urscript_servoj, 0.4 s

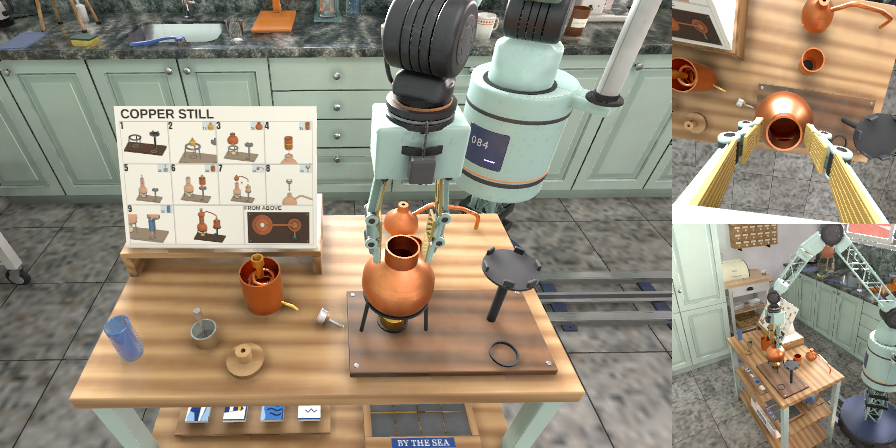R joints -14 39 106 1 35 -34, 754 183 222, 0 1 -100, -74 68 1, 74. Torso joints 151. Base. Camera 1178 471 702, -52 -55 -65, -73 69 0
servoj([-0.2441, 0.6726, 1.8556, 0.0127, 0.6153, -0.5936])
rq_move(147)
set_torso([0.151])
set_base([0.000, 0.000, 0.0000])

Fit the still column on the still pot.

servoj([-0.2412, 0.6171, 1.8611, 0.0117, 0.6650, -0.5954])
rq_move(136)
